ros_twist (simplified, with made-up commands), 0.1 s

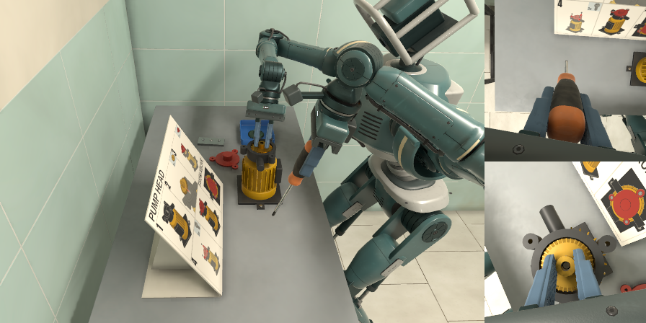R 381 -76 185, 20 42 -88, 90 -43 -1, 21. L 397 291 383, 26 -9 -96, -33 -94 0, 29. Base. Camera 644 824 808, -18 -78 -59, -98 20 3

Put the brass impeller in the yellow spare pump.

right_twist: {linear: {x: 0.001, y: 0.005, z: -0.035}, angular: {x: 0.00, y: 0.00, z: 0.00}}
right_gripper: {position: 0.000}
left_twist: {linear: {x: 0.000, y: 0.000, z: 0.000}, angular: {x: 0.00, y: 0.00, z: 0.00}}
left_gripper: {position: 0.000}
cmd_vel: {linear: {x: 0.000, y: 0.000}, angular: {z: 0.00}}
